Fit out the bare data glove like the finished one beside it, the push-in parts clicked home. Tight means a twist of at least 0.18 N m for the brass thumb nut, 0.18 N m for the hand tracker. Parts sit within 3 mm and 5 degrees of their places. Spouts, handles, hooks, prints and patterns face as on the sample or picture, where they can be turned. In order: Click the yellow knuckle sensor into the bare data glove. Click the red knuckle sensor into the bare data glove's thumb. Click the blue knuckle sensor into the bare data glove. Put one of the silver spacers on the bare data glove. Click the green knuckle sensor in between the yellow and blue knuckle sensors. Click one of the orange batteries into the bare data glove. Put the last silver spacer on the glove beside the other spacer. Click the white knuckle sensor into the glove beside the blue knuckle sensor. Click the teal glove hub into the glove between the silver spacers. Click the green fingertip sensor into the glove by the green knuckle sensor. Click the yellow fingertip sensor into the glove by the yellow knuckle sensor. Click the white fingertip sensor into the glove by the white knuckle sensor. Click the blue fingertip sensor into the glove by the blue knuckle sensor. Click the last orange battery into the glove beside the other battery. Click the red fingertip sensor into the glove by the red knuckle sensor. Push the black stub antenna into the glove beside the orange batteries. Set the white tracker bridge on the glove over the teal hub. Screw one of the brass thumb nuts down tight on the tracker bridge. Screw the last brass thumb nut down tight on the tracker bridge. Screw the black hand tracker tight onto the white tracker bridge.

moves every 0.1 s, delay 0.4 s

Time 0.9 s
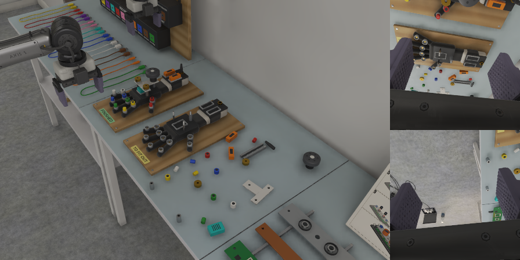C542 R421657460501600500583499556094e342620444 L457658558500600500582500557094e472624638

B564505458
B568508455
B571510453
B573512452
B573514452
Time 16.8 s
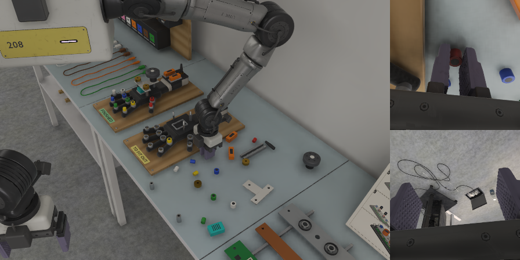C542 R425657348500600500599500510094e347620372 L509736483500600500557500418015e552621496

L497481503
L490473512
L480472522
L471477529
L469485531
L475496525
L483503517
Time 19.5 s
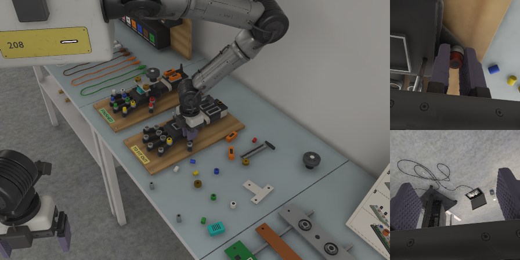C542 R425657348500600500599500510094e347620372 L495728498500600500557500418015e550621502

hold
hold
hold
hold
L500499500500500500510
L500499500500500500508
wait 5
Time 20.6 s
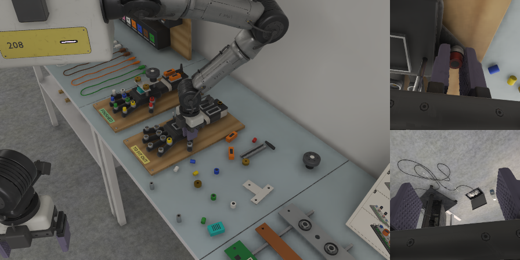C542 R425657348500600500599500510094e347620372 L495728498500600500557500418018e550621502

hold
L502491498
L505484493
L515487477
L525496461500500500507
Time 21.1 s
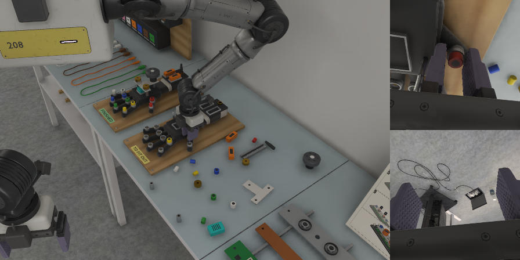C542 R425657348500600500599500510094e347620372 L495727498500600500557500418023e550621502

L531503451
L533505449
L532507452
L529508455
L522510466
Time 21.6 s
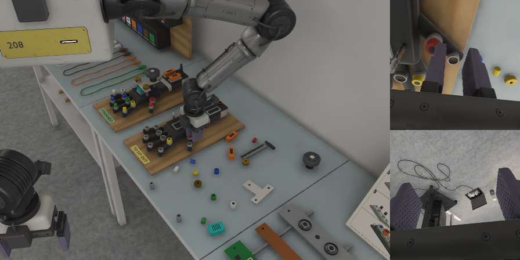C542 R425657348500600500599500510094e347620372 L500723490500600500557500418023e554616496

L514511478
L506508491
L502504497
hold
hold
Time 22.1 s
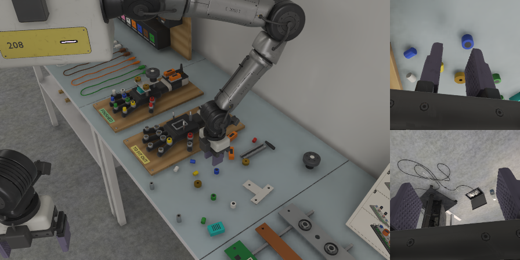C542 R425657348500600500599500510094e347620372 L515727466500600500557500418030e556614487

hold
hold
L499500501
hold
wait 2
L500507500
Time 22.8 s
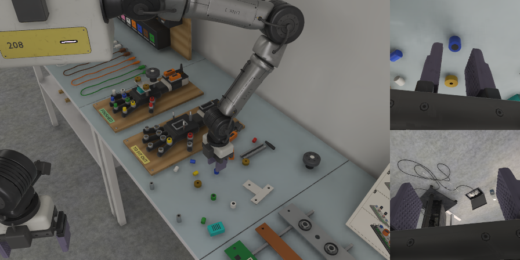C542 R425657348500600500599500510094e347620372 L516729464500600500557500418030e556615487

L500514500
L500518500
L500516500
L501510500
hold
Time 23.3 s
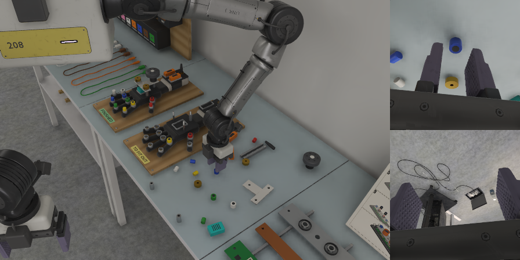C542 R425657348501600500599499510094e347620372 L516731464500600500557500418030e556616488

hold
L500499500500500500469
hold
hold
hold
hold
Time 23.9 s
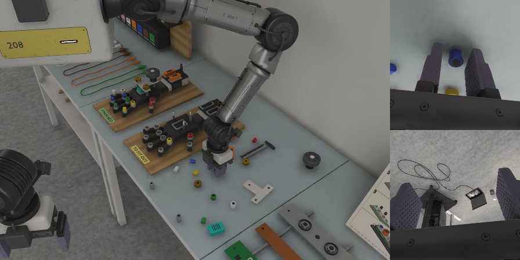C542 R425657348500600500599500510094e347620372 L516736464500600500557500418030e554621489

hold
hold
hold
L499489501
L495479504
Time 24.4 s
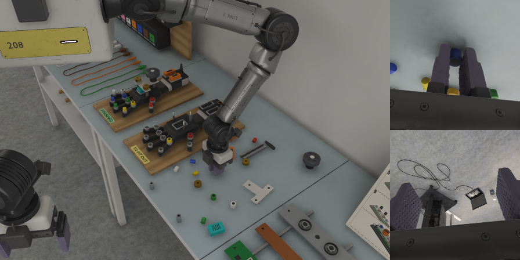C542 R425657348500600500599500510094e347620372 L516736464500600500557500418015e554621489

L483473514500501500500
L469476525500503500500
L456482534500504500500
L452488538500504500500
L450490539500504500500
L451491539500504500500
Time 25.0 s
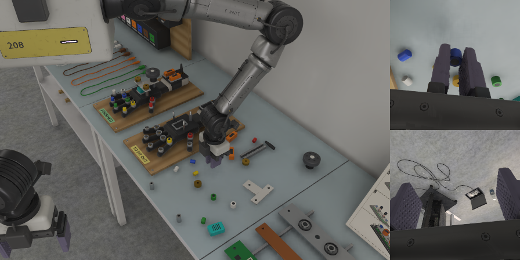C542 R425657348501600500599499510094e347620372 L510727470500600500556500417015e555615489

L451491539501504500500
L451492538500504500500
L452495537500504500500
L456500534500504501500
L469508524
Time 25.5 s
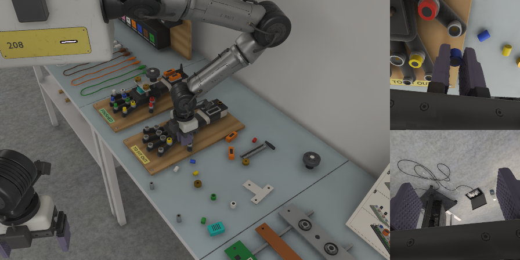C542 R425657348501600500599499510094e347620372 L485721489500600500550500413015e549625501

L483515514
L494512505500501500500
hold
hold
L501500500
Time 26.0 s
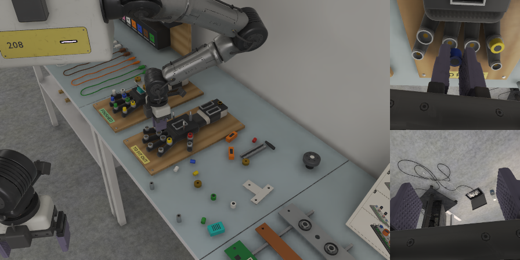C542 R425657348500600500599500510094e347620372 L467722504500600500545500411015e539634513

hold
hold
hold
L501500499
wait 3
L500503500
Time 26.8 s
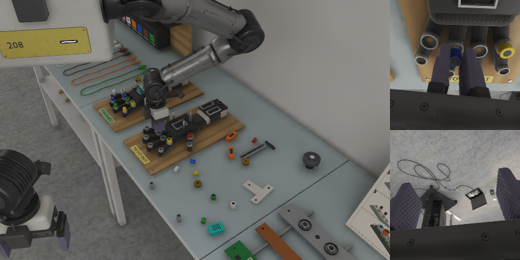C542 R425657348500600500599500510094e347620372 L467724504500600500544500410015e537636514

L500506500
L500507500
L499506500
L500507500
L500509500
L500511500
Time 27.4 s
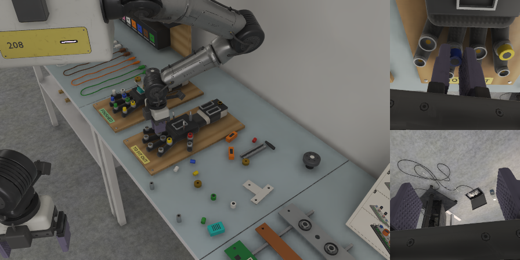C542 R425657348500600500599500510094e347620372 L467725504500600500544500410015e536637514

L500514500
hold
hold
L500506500
L500501500
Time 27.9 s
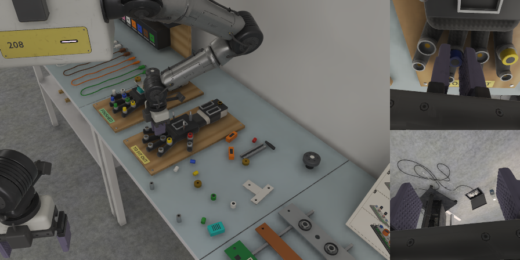C542 R425657348501600500599499510094e347620372 L467727504499600500544500410015e535637514

L500500500
hold
hold
hold
L500499500
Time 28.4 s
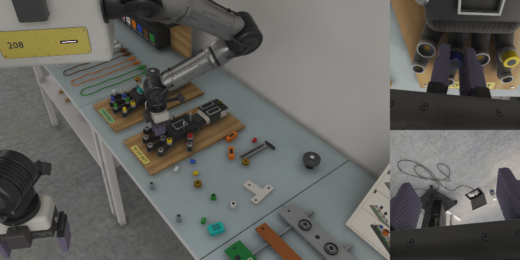C542 R425657348500600500599500510094e347620372 L467728504500600500544500410015e535638514

hold
hold
hold
hold
L500499500500500500510
L500499500500500500508
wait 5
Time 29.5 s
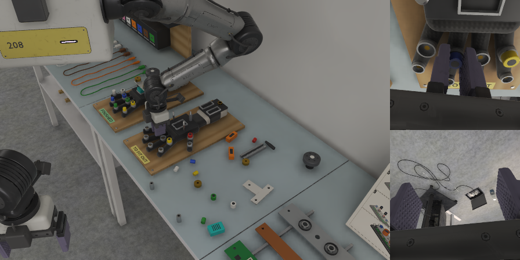C542 R425657348500600500599500510094e347620372 L467728504499600500544500410024e535638514

hold
L500491497
L500483490
L500485471e506502486
L499495452500500499504e502513478
L497501439500501499500
L496502437
L498503437
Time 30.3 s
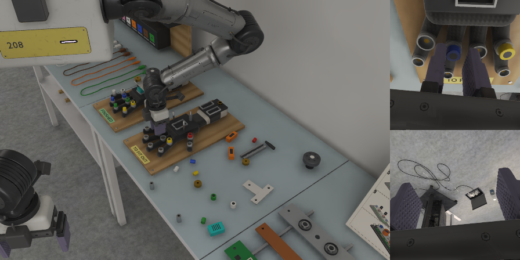C542 R425657348500600500599500510094e347620372 L467724503499600500544500410023e537636514

L498503437500501500500
L498504438
L498505443
L498508457
L499510472
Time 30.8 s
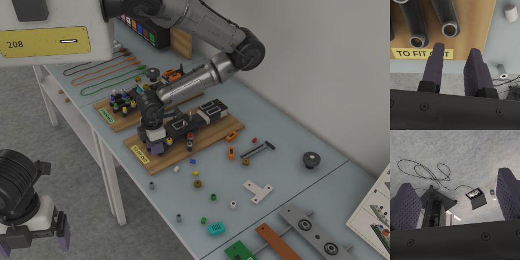C542 R425657348500600500599500510094e347620372 L465723475500600500544500410027e536645501

L499508488
L500503496
hold
hold
L500507500500501500500
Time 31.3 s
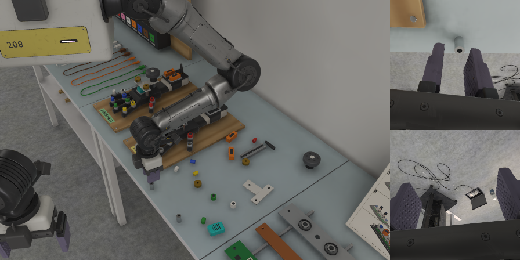C542 R425657348500600500599500510094e347620372 L464727449500600500543500410027e531655488

L500515500
L499518500
L499516500
L500510500
hold
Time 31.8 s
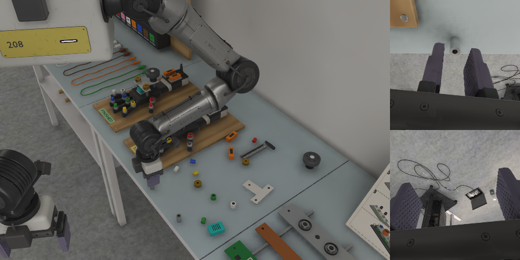C542 R425657348500600500599500510094e347620372 L464729448500600500542500409027e530656488

hold
L500499500500500500472
hold
L500500500
hold
hold
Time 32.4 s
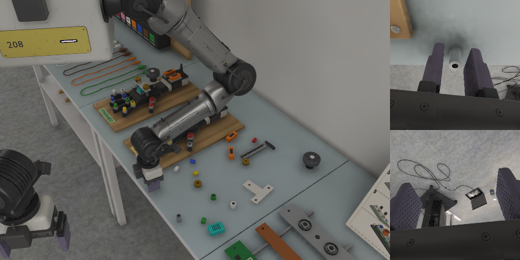C542 R425657348500600500599500510094e347620372 L464734448500600500542500409027e528657488

hold
hold
hold
hold
hold
L501491503
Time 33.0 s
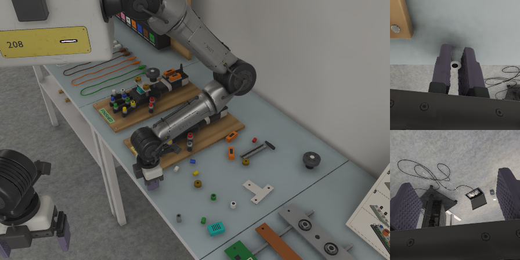C542 R425657348500600500599500510094e347620372 L464735448500600500542500409012e528657488

L504481508500502500500
L511476523500507500500
L517477537500511500500
L521478548500514500500
L522479552500515500500
L523480553500515500500
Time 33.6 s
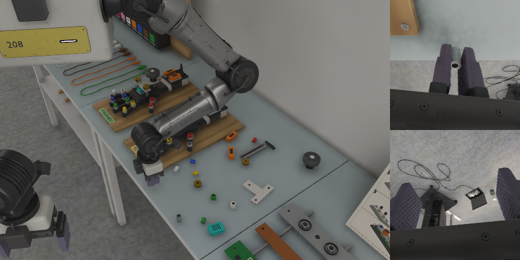C542 R425657348500600500599500510094e347620372 L465730450500600500540500408012e530656489

L523480553501515500500
L523480553501516500500
L523481552500516500500
L522482551500515500500
L521485547500513500500
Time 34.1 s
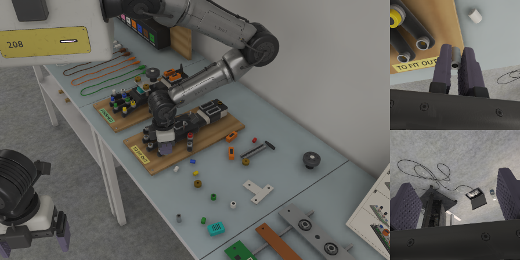C542 R425657348501600500599499510094e347620372 L476719475500600500516500401012e544637496

L516493536500510500500
L511501524500507500500
L505503512
hold
hold
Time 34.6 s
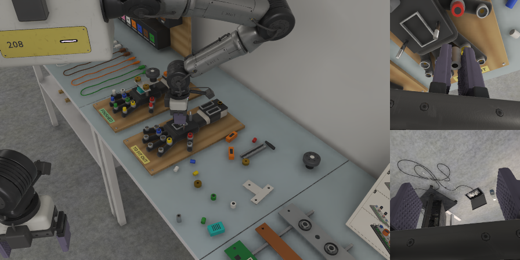C542 R425657348501600500599499510094e347620372 L488710502500600500489500401012e554615498

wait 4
L499500499
hold
hold
hold
L500503501
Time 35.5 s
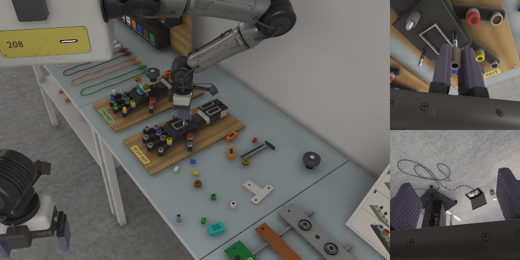C542 R425657348500600500599500510094e347620372 L490710505500600500486500401012e554614498

L500506501
L500507500
L500508500
L501509500
L500510500
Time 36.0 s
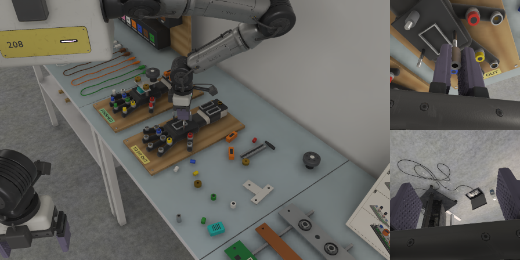C542 R425657348500600500599500510094e347620372 L489711505500600500486500401012e553614498

L500509500
L500508500
L500505500
hold
hold
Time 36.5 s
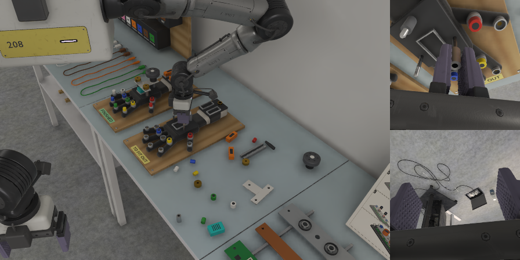C542 R425657348500600500599500510094e347620372 L489716505500600500486500401012e552618500

hold
L500506500
L500511500
L500514500
L500513500
hold
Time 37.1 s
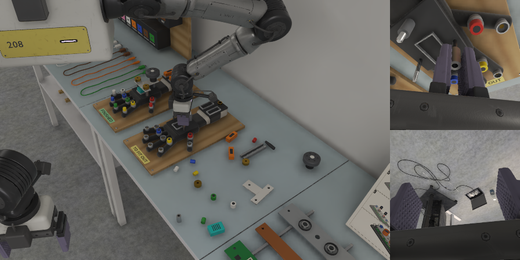C542 R425657348500600500599500510094e347620372 L489718505500600500486500401012e551619500

L500503500
hold
hold
L500500500500501500510
L500500500500501500508
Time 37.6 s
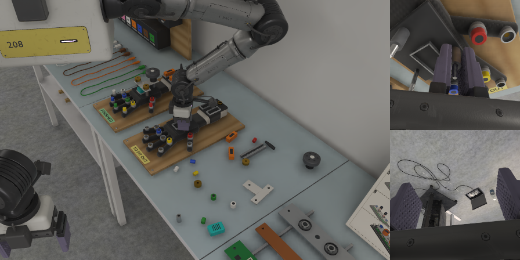C542 R425657348500600500599500510094e347620372 L489723505500600500486500401012e550622501

hold
hold
hold
hold
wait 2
L500490500
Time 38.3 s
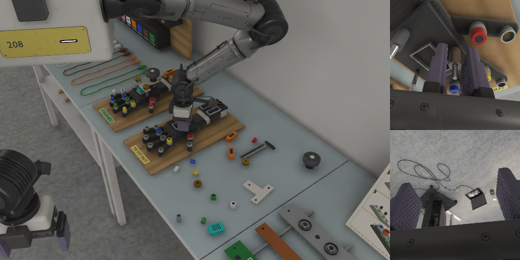C542 R425657348500600500599500510094e347620372 L489723505500600500485500401020e550622501

L501479498
L505472488500503500500
L510475474500507500510
L515489458500511500500
L519503448500514500500
L520512442500516500500
L520513442500516500500
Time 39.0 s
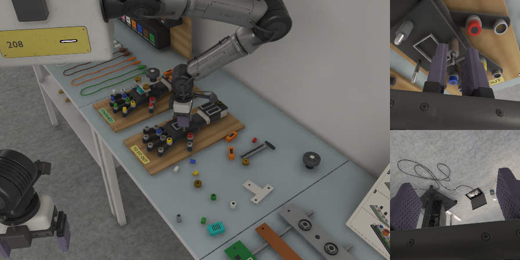C542 R425657348500600500599500510094e347620372 L490716503500600500484500401020e552617499

L520513442500516500500
L521513443500516500500
L521514442500516500500
L520514443500515500500
L519514445500515500500
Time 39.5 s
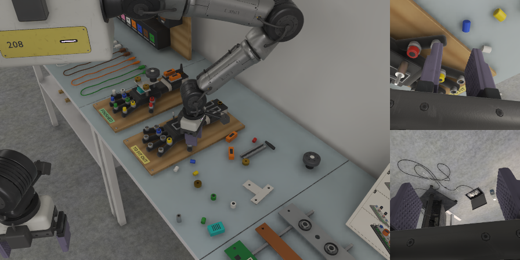C542 R425657348500600500599500510094e347620372 L500717475500600500459500409030e556614487

L517514451500514500500
L513515463500511500500
L508514477500507500500
L504509490
hold
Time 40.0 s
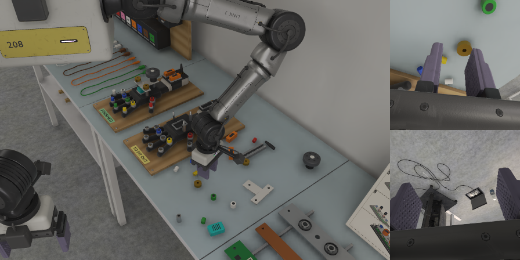C542 R425657348500600500599500510094e347620372 L509724448500600500438500422030e556618480

hold
hold
hold
hold
hold
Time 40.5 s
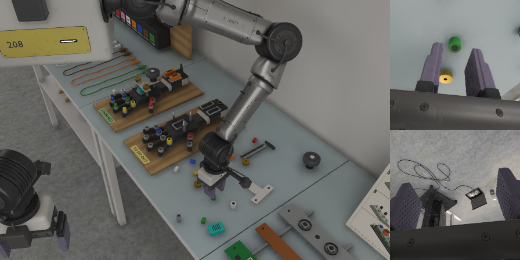C542 R425657348500600500599500510094e347620372 L513729437500600500429500429030e554624476

L500500501
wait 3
L500507500
L500514500
L499518501
L499516501
L500510500
hold
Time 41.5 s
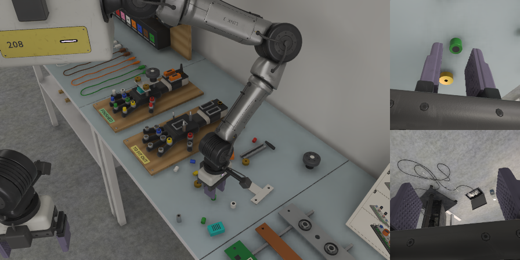C542 R425657348500600500599500510094e347620372 L513732437500600500429500429030e553626476

hold
L500500500500500500469
hold
hold
hold
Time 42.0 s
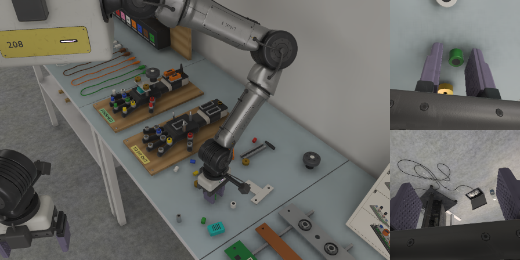C542 R425657348500600500599500510094e347620372 L513736438500600500429500429030e551629476

hold
hold
hold
hold
hold
hold
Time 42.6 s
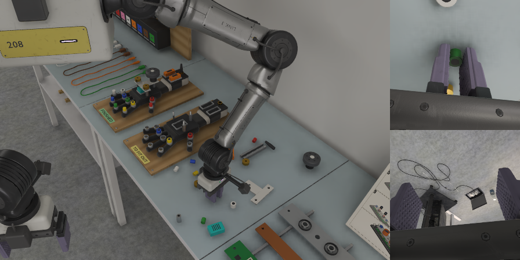C542 R425657348500600500599500510094e347620372 L513736438500600500429500429015e551629476

L497490504
L492480512500501500500
L481478528
L470483543500502500500
L462487552500503500500
L461488554500503500500
L461488555500502500500
L461488556500502500500
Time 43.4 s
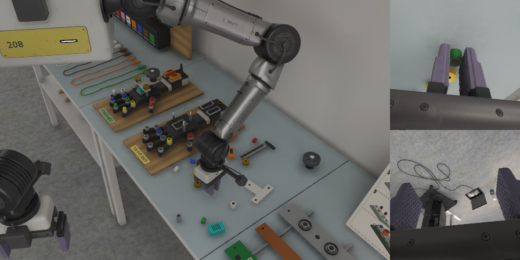C542 R425657348501600500599499510094e347620372 L509730443500600500429500430015e553625478

L461489556500503500500
L461490555500503501500
L462492553501502501500
L465496549501502500500
L474506536500502500500
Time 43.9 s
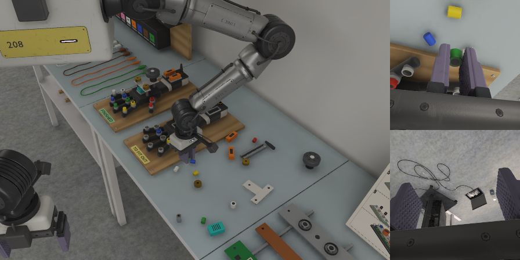C542 R425657348501600500599499510094e347620372 L488723473500600500426500433015e550628490

L484514522
L494512508
L499505502
L501501500
hold
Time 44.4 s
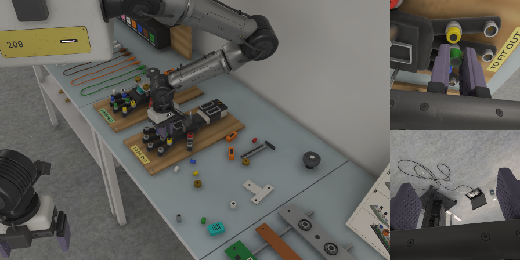C542 R425657348500600500599500510094e347620372 L472722497500600500423500436015e542636502

hold
L500503499
L500505499
L500507499
L500507500
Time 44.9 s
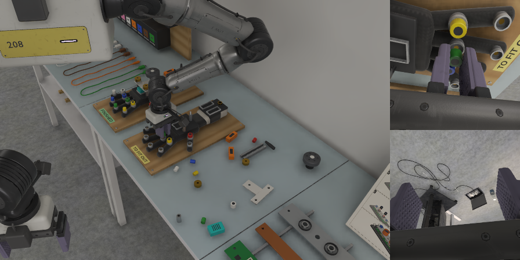C542 R425657348500600500599500510094e347620372 L471724498500600500423500436015e542637502

L500508500
L500509500
L500512500
L500514500
L501514500
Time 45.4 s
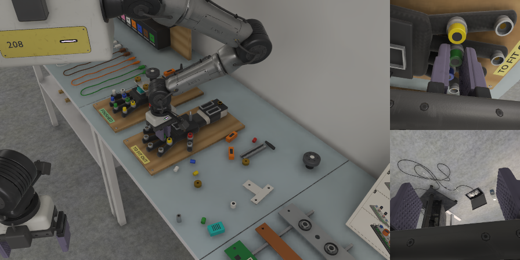C542 R425657348500600500599500510094e347620372 L471727498500600500423500436015e541638502

L501512500
L501506500
L501502500
L501501500
hold
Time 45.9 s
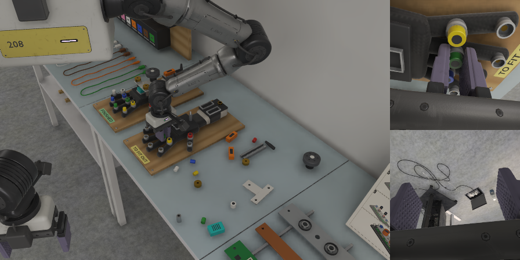C542 R425657348501600500599499510094e347620372 L471728498499600500423499436016e540639502

hold
hold
L500500500
L500499500
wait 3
L500499500500500500510
L500499500500500500508
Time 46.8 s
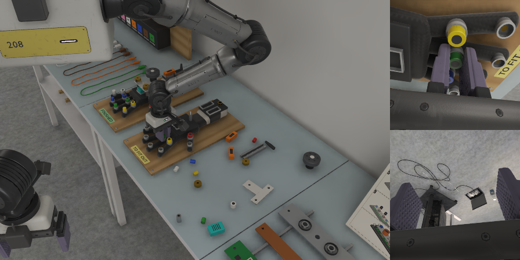C542 R425657348500600500599500510094e347620372 L471728498500600500423500436015e540639502

hold
hold
hold
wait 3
L501489500
L504478500500501500500
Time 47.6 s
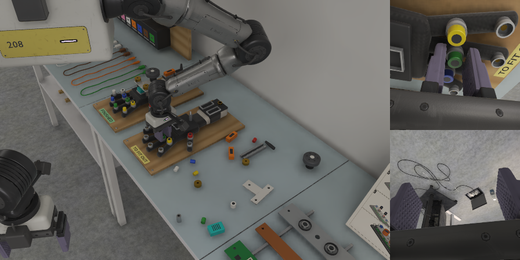C542 R425657348500600500599500510094e347620372 L471728498500600500423500436023e540639502

L518472497500506500500
L534476493500512500503
L549488489500516500500
L556502487500519500500
L559510487500520500500
L560511487500520500500
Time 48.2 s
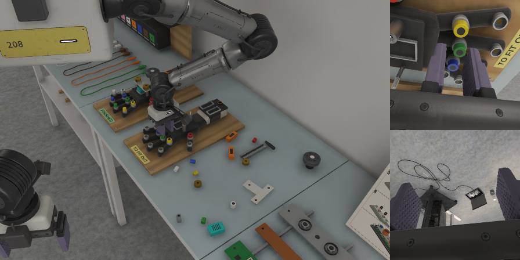C542 R425657348500600500599500510094e347620372 L477718497500600500418500443023e547629499

L561511488500520500500
L560511487500520500500
L557511488500520500500
L551512489499518500500
L538513492499513500500
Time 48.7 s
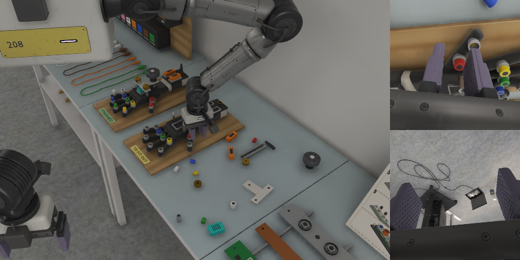C542 R425657348501600500599500510094e347620372 L507721490500600500403500474026e557610488

L524514495500508499500
L511509497
L503504499500501500500
hold
hold
